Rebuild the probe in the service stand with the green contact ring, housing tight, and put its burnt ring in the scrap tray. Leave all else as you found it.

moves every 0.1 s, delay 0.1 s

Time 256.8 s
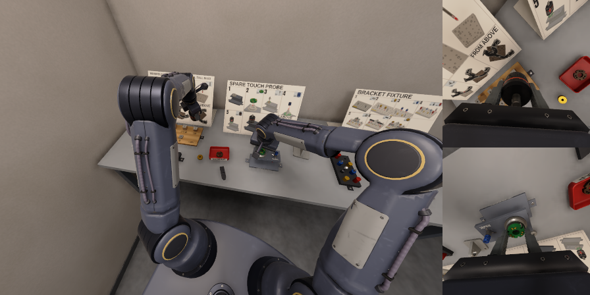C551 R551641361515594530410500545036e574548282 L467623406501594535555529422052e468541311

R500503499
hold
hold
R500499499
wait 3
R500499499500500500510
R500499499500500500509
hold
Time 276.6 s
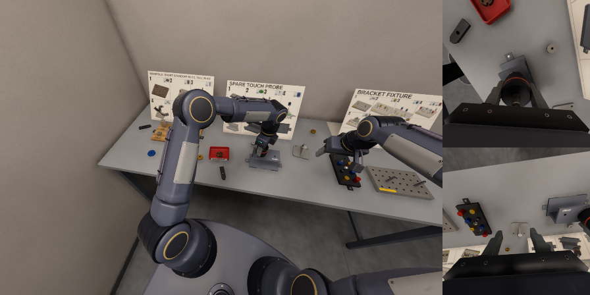C551 R608621338507594532402500521059e596540245 L551641360500600500571500571052e483557328

L499499499500560500500
L499499499500560500500e493512512
L499499499500562500500
L499499499500561500500
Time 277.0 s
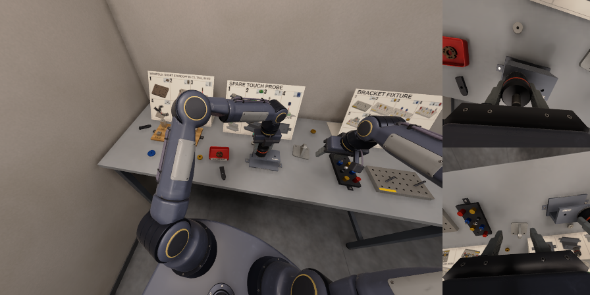C551 R608621338507594532402500521059e595540245 L551641360500600500600500500052e480562333

L499499499500556500510
L499499499500535500500
hold
L499499499500502500500
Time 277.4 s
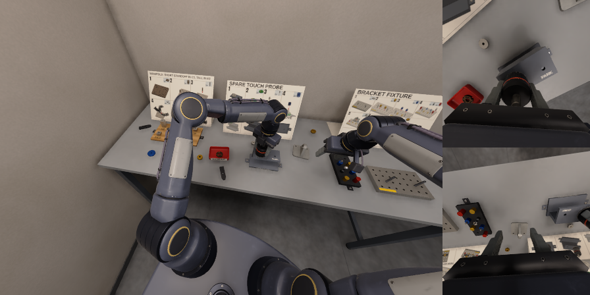C551 R608620338507594532402500521059e596540245 L551641360500600500565500424052e478565336

hold
hold
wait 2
L499500499501475500500
L499500499501450500500
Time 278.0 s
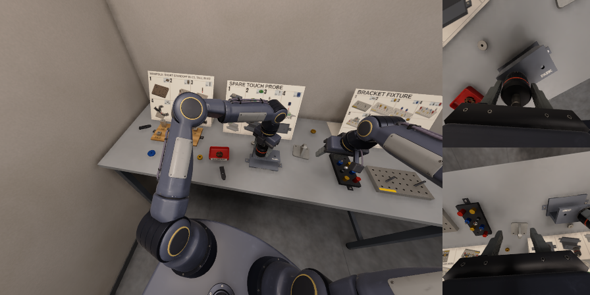C551 R608621338507594532402500521059e596540245 L551641360500600500563500422062e478565336

L500499499500440500500
L500499499500439500500
L499499500500439500500
L499498500501439500500e505493492
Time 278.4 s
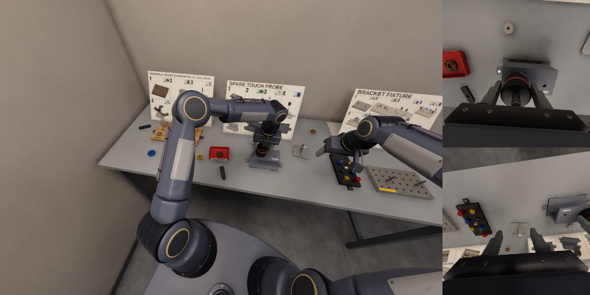C551 R608621338507594532402500521059e596540245 L551641360500600500600500491062e481561332

L499499499501439500500
L499500499500440499500
L499499499500439499500
L499498499500441500500
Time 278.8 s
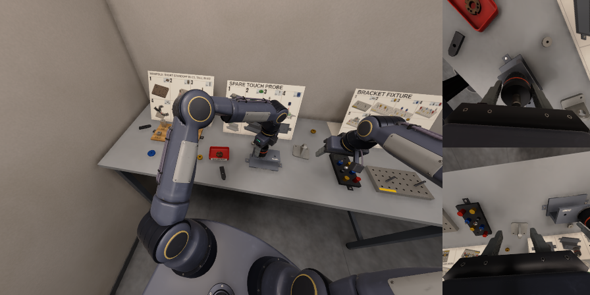C551 R608620338507594532402500521059e595540245 L551641360500600500568500573062e483558328

L499499499500441500500
L499500500500440500500
L499499499500440500500
L499499499501439500500
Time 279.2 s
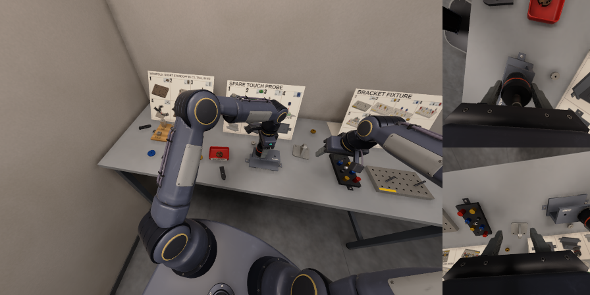C551 R608620338507594532402500521059e596540245 L551641360500600500486500599062e487554324

L499499499501439500500
L499499499500441500500
L499499499500441499500
L499500499500439499500
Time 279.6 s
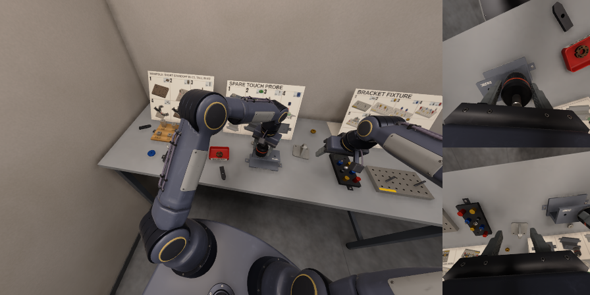C551 R608620338507594532402500521059e595540245 L551641360500600500414500551062e492552318

L499499499500440500500
L499499500500439500500
L499499500501439500500
L499500499501439500500
